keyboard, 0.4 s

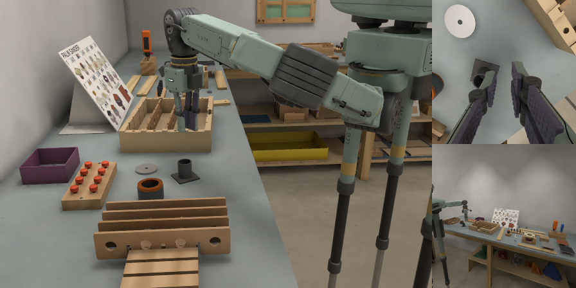R -81 332 950, -1 100 1, 69 0 73, 19. Base. Camera 455, -1 38 93, 100 1 0

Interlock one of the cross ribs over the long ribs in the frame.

> d2 s94 q16
